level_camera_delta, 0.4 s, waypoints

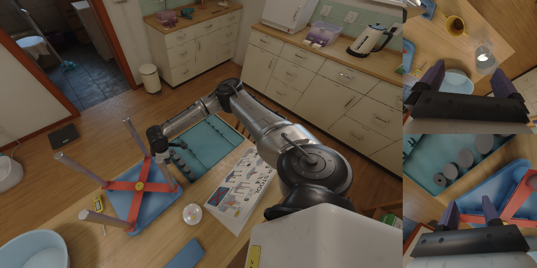R -174 677 342, 0 100 0, 27 0 -96, 48. L -311 497 -301, 0 100 0, -38 0 -92, 94. Base. Camera 807, 0 81 58, 100 0 0

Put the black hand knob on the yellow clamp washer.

R502502547500552500500 L500500500 B500500500
